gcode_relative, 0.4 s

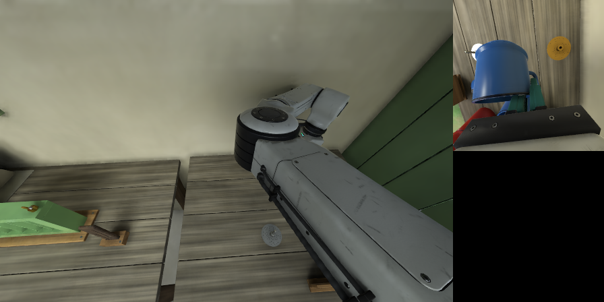R 831 -143 182, -10 21 -97, 99 -6 -11, 12. Base. Head -10 50. Camera 518 182 654, 63 -11 -77, -17 -98 0

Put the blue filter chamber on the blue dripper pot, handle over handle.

G91 G1 X-14.3 Y-19.7 Z20.8 A-13.5 B4.3 C-9.9 S0.0
